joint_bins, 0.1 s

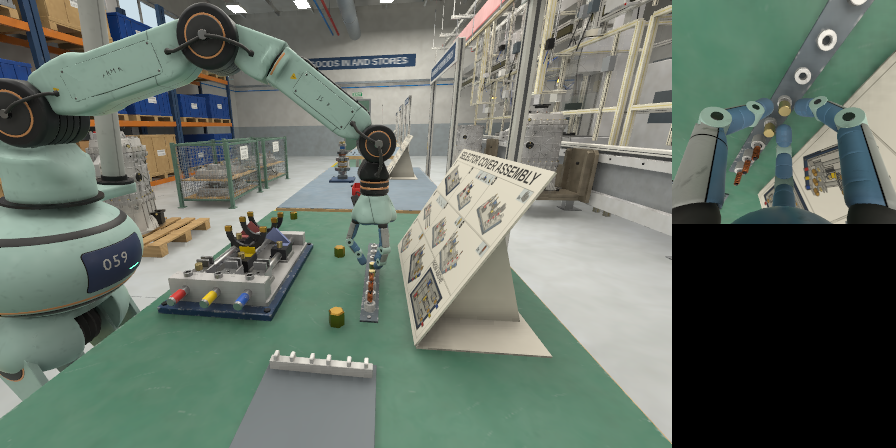R joints -8 60 62 -1 52 9, 631 95 838, 0 -1 -100, 100 0 0, 26, tips 0 -21 147, 18 11 146, -18 11 147. Torso joints 305. Base. Camera 646 -556 1120, -14 95 -29, 99 14 -2

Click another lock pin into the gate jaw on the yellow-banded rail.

128 128 128 128 128 128 46 128 128 128 128 128 128 128 128 128 128 128 128 128
